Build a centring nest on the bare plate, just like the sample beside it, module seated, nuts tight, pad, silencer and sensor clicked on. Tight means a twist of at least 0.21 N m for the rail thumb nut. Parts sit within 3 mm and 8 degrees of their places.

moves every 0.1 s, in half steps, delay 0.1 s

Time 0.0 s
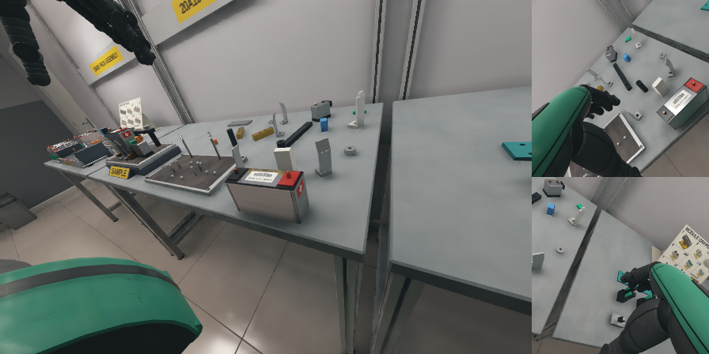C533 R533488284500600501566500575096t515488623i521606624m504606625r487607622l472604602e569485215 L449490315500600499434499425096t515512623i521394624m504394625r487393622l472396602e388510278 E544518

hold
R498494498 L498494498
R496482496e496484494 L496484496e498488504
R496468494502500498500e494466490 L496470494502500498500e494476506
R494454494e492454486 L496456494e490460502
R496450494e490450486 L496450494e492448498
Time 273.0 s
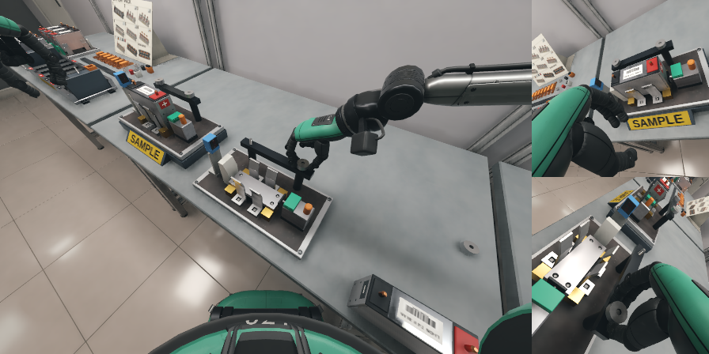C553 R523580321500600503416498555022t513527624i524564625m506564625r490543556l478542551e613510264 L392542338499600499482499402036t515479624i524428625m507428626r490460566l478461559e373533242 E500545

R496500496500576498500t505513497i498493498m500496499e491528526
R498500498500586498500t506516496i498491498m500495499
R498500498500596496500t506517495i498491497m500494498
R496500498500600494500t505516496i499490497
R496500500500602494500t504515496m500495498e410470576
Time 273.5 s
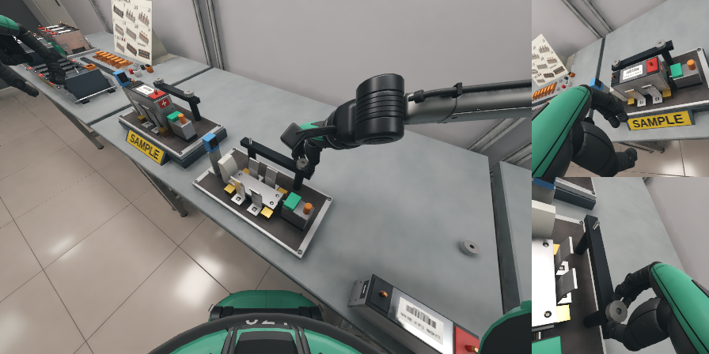C553 R522580321501600501478499598021t514528624i524565626m506564625r490543556l478542551e608511272 L392542338499600499482499402036t515479624i524428625m507428626r490460566l478461559e373533242 E500545

R496500500500602496500
R496498500502602496500e401478561
R496498502500602496500e402482551
R498498502498602496500e416492540
R498498502498602496500t505514496e415478526
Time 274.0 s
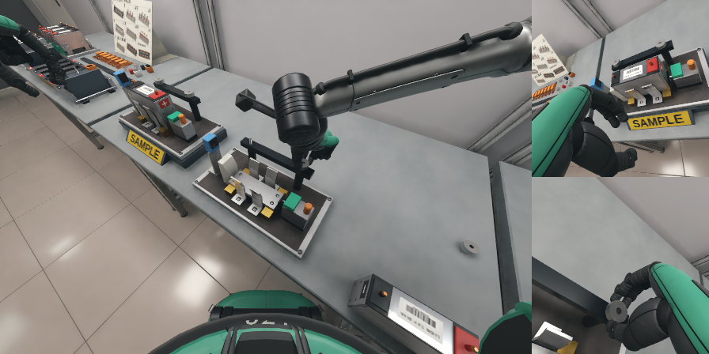C553 R522580321502600500567499574021t514528624i524565625m506564625r490543556l478542551e584506287 L392542338499600499482499402036t515479624i524428625m507428626r490460566l478461559e373533242 E500545

R498498502498602496500e412460512
R498498502500602496500e424466506
R500498502500600498500e446488507
R500498502500572498500
Re486496501
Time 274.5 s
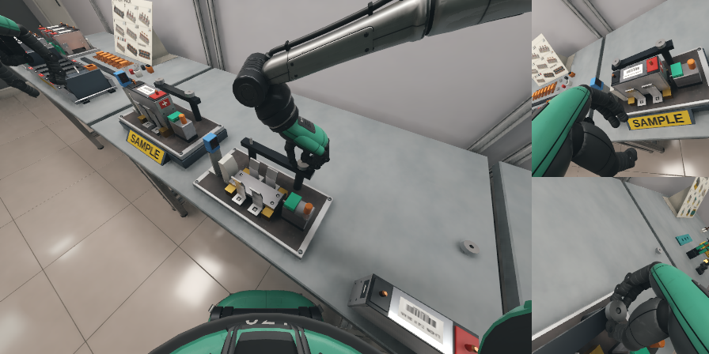C553 R522580321501600498599499488021t515528624i524565625m506564625r490543556l478542551e566500290 L392542338499600499482499402036t515479624i524428625m507428626r490460566l478461559e373533242 E500545

R500496502500506500500
hold
R500498502t503513496i498490497m500496499
R500498502498496500500t501506499i499496499m500498500
R500498502498494500500t500499500i500501500m500501500
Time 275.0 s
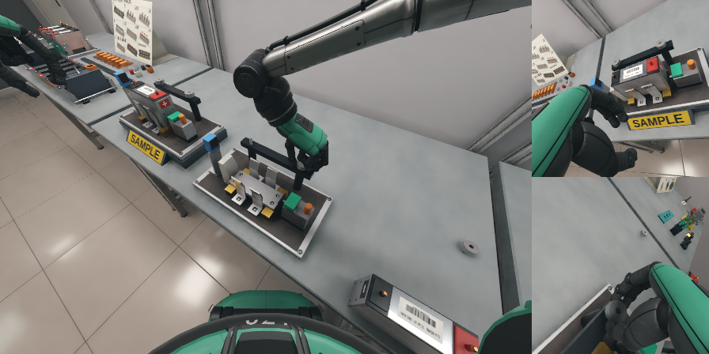C553 R522580321501600498597499475021t515528624i524565626m506564625r490543556l478542551e564499291 L392542338499600499482499402036t515479624i524428625m507428626r490460566l478461559e373533242 E500545

R500498500500492500500
R500498500500490500500t500498500i500501500m500502500
R500498500500486500500t500498500i500502500m500502500
R500500500500478500500t500496500i500504500m500504500
R500500500500452500500t500496500i500506500m500505500r500498504l500498504
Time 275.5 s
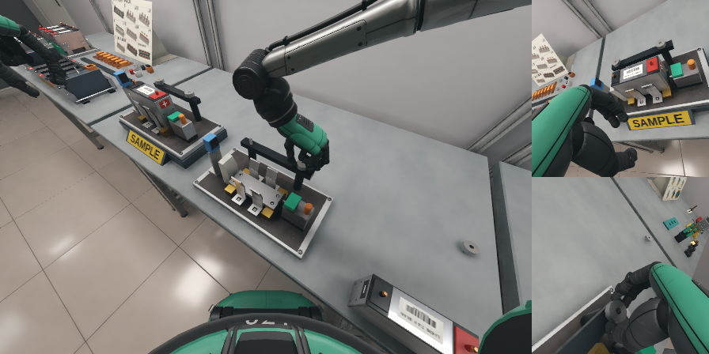C553 R522580321501600497599499483026t515526624i524568626m506567625r490543556l478542551e564499290 L392542338499600499482499402036t515479624i524428625m507428626r490460566l478461559e373533242 E500545

R500500500502418500500i500504500l500499503
R500498498502400500500t500498500r500498507l501498506e533470474
R500498496500394502500r500500504l501500503
R500498498500394502500r500500504l500500503
R500500498500394502500l500500502e574488460
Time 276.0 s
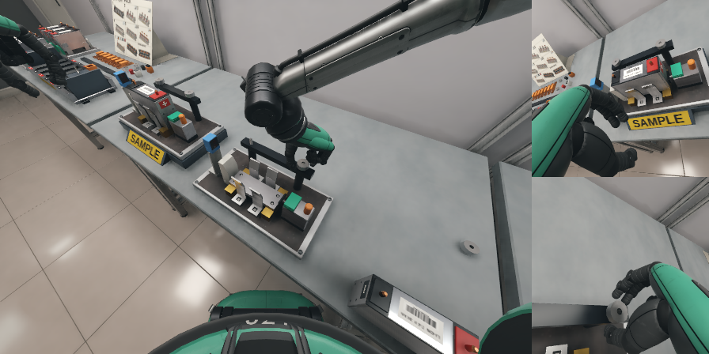C553 R522580321503600498584499554036t515522624i524573626m506572625r490541562l479540556e572494286 L392542338500600499482499402036t515479624i524428625m507428626r490460566l478461559e373533242 E500545

R502500498500394502500r500500502l500499503
R500500498502394502500r500500502l500500501e594510447
R500500498500394504500l501500501e605540445
R500500498500394504500r500499501e613572444
R502500500502402504500e596576447
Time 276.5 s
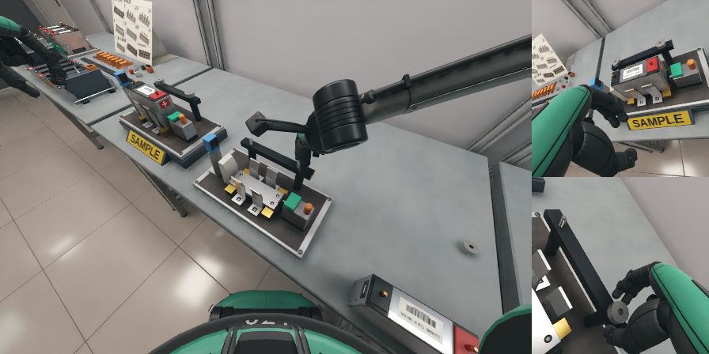C553 R522580321503600501500499600036t515522624i524573626m506572625r490541566l478539559e596496274 L392542338500600499482499402036t515479624i524428625m507428626r490460566l478461559e373533242 E500545

R504500500502412504500
R502500500500418502500
R502500502500424502500
R502500502500430504500e523542489
R502498504500430504500e516564505
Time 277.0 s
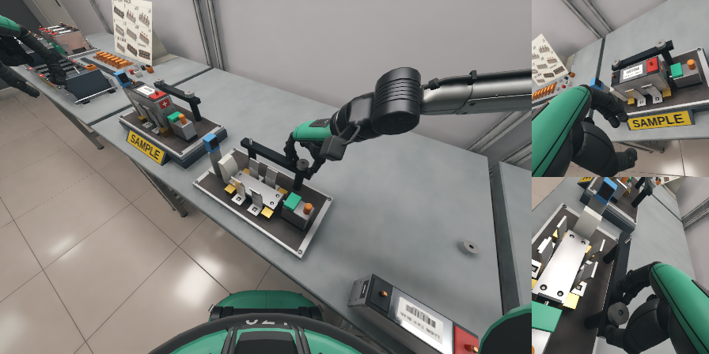C553 R522580320502600503426499567036t515522624i524573626m506572625r490540566l479539559e613509265 L392542338500600499482499402036t515479624i524428625m507428626r490460566l478461559e373533242 E500545

R504500502498424502500e511574515 Le500502500
R504502500498420502500
R502500502500414502500
R500500502500404502500
R500500500498396502500
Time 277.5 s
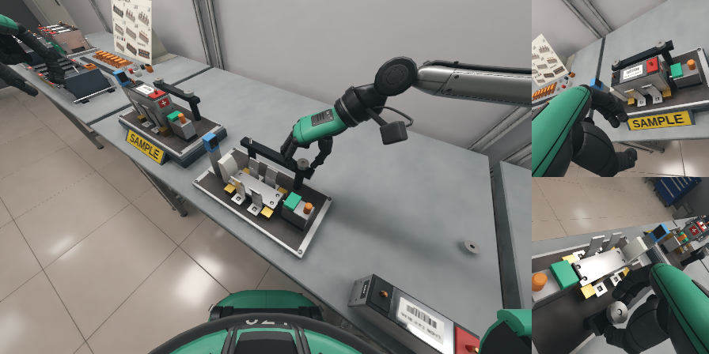C553 R523580320499600503400499501036t515522624i524573626m506572625r490540566l479539559e613523270 L392542338499600499482499402036t515479624i524428625m507428626r490460566l478461559e373533242 E500545

R500500500498392502500
R498500502500392500500e427510570
R498500502500394500500
R500498500500394498500e417490558
R500500500500392498500e414482550
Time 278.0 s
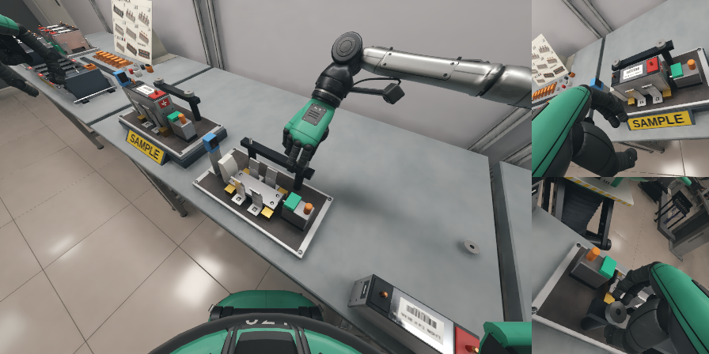C553 R522580320496600500445498417036t515522624i524573626m506572625r490540566l479539559e596528287 L392542338499600499482499402036t515479624i524428625m507428626r490460566l478461559e373533242 E500545

R500498502502392498500
R498500502502394498500e425470530
R498500500500418498500e443458517
R500498500500460496500
R502498500
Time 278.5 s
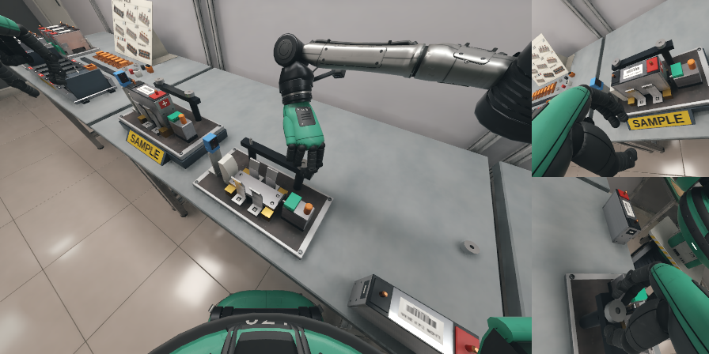C553 R522580320497600497534498406036t515522624i524573626m506572625r490540566l479539559e577522295 L392542338499600499482499402036t515479624i524428625m507428626r490460566l478461559e373533242 E500545

hold
hold
R500500500500500500500
Rt500502500i499496499m500497500
Rt500504500i499493499m500495500
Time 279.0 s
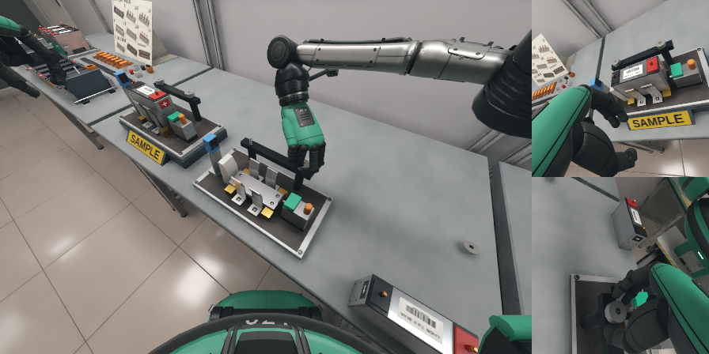C553 R522580321498600497538498408036t515522624i524573626m506572625r490540566l479539559e575521295 L392542338499600499482499402036t515479624i524428625m507428626r490460566l478461559e373533242 E500545

Rt500504500i500494500
Rt500504500i500496500m500495500
Rt500504500i500497500
Rt500501500i500499500
Rt500505499i500497499m500498499r500500499
Rt501511497i499494498m500495498r500500497l500500497
R500500500500506500500t501516496i499492498m500493497
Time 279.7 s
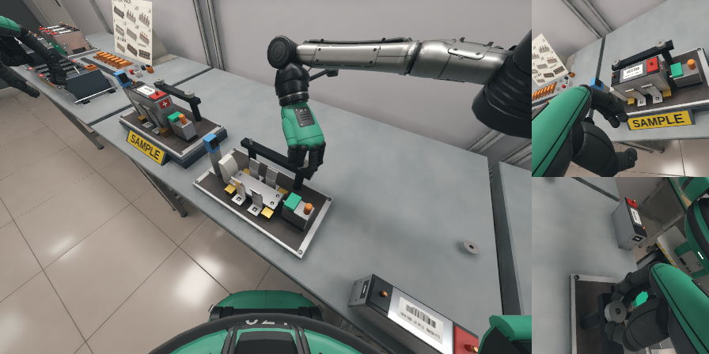C553 R522580321498600497538498408024t515526624i524566625m506565625r490540566l479539559e575521295 L392542338499600499482499402036t515479624i524428625m507428626r490460566l478461559e373533242 E500545

R502500500500542500500r500500497e524500491
R502500498500580500500t502516496i499491498m500492497r500500497l501500498
R502500498500598500500l501501498e563502473
R502500498500602500500r500500497l500501498
R500500498500604500500r500500497l500500498e576500456
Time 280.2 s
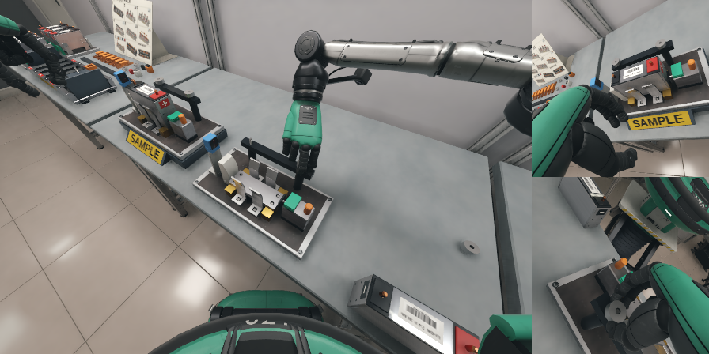C553 R522581320498600499481499402022t514527624i524564625m506564625r491540561l479540555e584521292 L392542338500600499482499402036t515479624i524428625m507428626r490460566l478461559e373533242 E500545

R500500498498604500500
R500498496498602500500t503517495r499501498l500500498e575492440
R500500496500602502500
R500500496500602502500e567488431
R500500496500602500500t504516496i498493498m499493498r500501499l500501499
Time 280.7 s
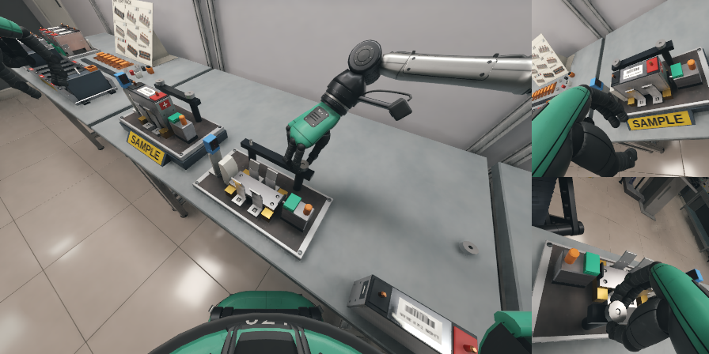C552 R523581321498600502408499460022t514527624i524564625m506564625r490541558l479540552e604521279 L392543338500600499482499402036t515479624i524428625m507428626r490460566l478461559e373533242 E500545

R498500496498596500500e537472442
R498500496500588502500
R498500496500582500500r500501499l500501499
R498500496500574500500
R496500496500568500500e499476488
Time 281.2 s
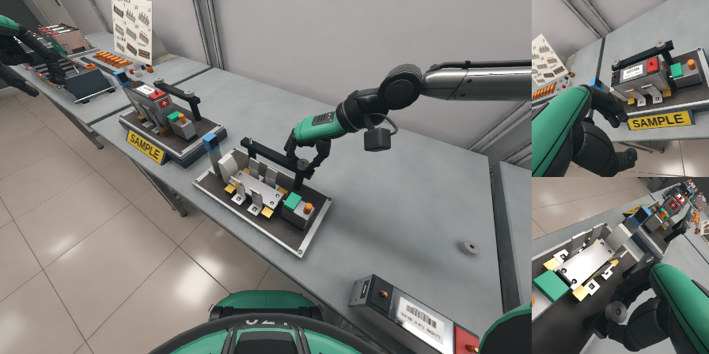C553 R523580321500600503409499541022t514527624i523564625m505564625r490542557l478542551e613512266 L392542338499600499482499402036t515479624i524428625m507428626r490460566l478461559e373533242 E500545

R496500496498570498500e502506502
R498500496500576498500t504515496m500494498r500501499e499528516
R498500498500580498500t505515496e489522529
R498500498500588498500i499493498
R498500498500598496500
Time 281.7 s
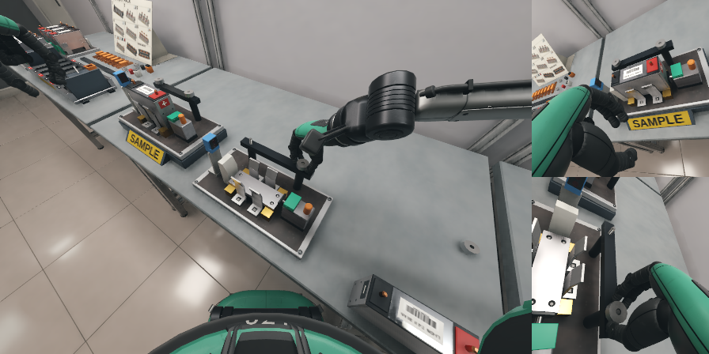C553 R522580321501600502457499590022t515527624i523564625m505564625r490543556l478542551e612513267 L392542338499600499482499402036t515479624i524428625m507428626r490460566l478461559e373533242 E500545

R496500498500602496500
R496500500500602496500e407472575
R496500500500602496500e405472567
R496498500500604496500t503516496i499492498e405476557
R498498502500604496500
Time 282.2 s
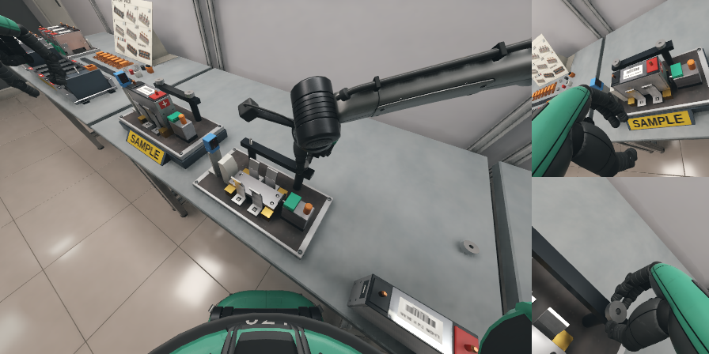C553 R522580321502600500548499588022t516527624i523565625m505564625r490543556l478542551e593507284 L392542338499600499482499402036t515479624i524428625m507428626r490460566l478461559e373533242 E500545

R498500502500602496500e416484534
R498500500500602498500e413468520
R498498500500602498500t502515496i499493498e420464510
R500498502500602498500e434478507
R500498502500596498500t502513497m500494498e454492506
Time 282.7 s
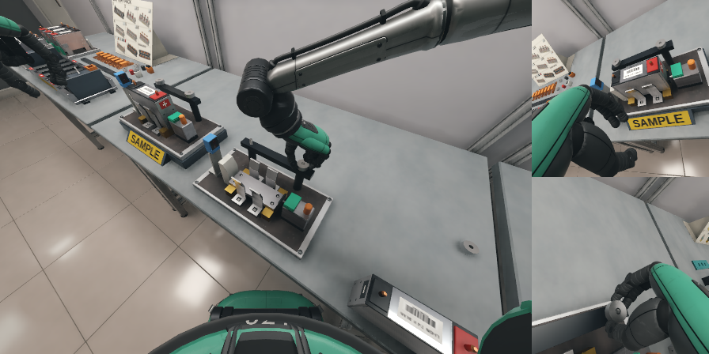C552 R522580321502600498599499511022t515528624i523565625m505564625r490543556l478542551e570501290 L392542338499600499482499402036t515479624i524428625m507428626r490460566l478461559e373533242 E500545

R500498502500560500500
R500498502500522500500t502512497i499493498e488496501
Rm500494498
hold
Rt502509498i500495499m500496498
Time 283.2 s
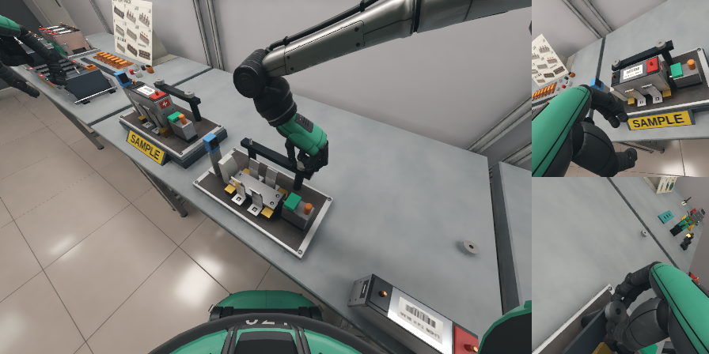C553 R522580321501600498597498475022t515527624i523565625m505564625r490543556l478542551e564500291 L392542338499600499482499402036t515479624i524428625m507428626r490460566l478461559e373533242 E500545

R500498500500496500500t501503499i500498499m500499499
R500498500500494500500t500499500i500501500m500501500
R500498500500492500500t500499500m500501500
R500498500500490500500t500498500i500502500m500502500
R500500500500484500500t500498500i500502500m500502500
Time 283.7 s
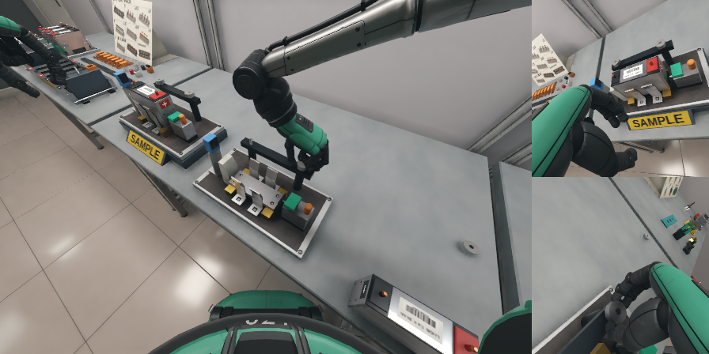C553 R522580321501600498598498480026t515526624i524566625m505566626r490543556l478542551e564499290 L392542338499600499482499402036t515479624i524428625m507428626r490460566l478461559e373533242 E500545

R500500500500472500500t500495500i500505500m500506500r500499501l500499501
R500500498500442500500r500499502
R500500498500412502500t500497500m501504500r500499505l501498505e529478481
R500498498500398502500r500499504l501499503
R500498498500394500500i500501500r500499507l501499506e550474468
